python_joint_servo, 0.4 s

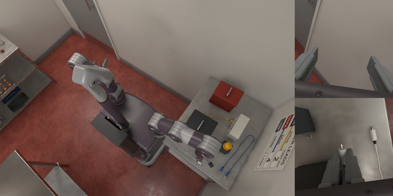R joints 85 56 1 130 -33 -24 -137, 137 -523 109, 24 -21 -95, -96 8 -26, 12. L joints 102 2 49 128 -71 -75 -161, 204 488 356, 83 50 -25, 56 -78 28, 94. Torso joints 865. Base. Camera -132 -384 1451, 26 32 -91, 61 -78 -10
right.servo_j([1.486, 0.981, 0.014, 2.262, -0.571, -0.414, -2.387])
right.gripper.move(0.012)
left.servo_j([1.783, 0.027, 0.848, 2.235, -1.243, -1.303, -2.817])
left.gripper.move(0.094)
torso.move(0.865)
base.move(0.000, 0.000, 0.000)

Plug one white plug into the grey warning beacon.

right.servo_j([1.690, 1.033, 0.206, 2.380, -0.652, -1.138, -2.560])
right.gripper.move(0.000)
left.servo_j([1.783, 0.028, 0.848, 2.235, -1.243, -1.303, -2.816])
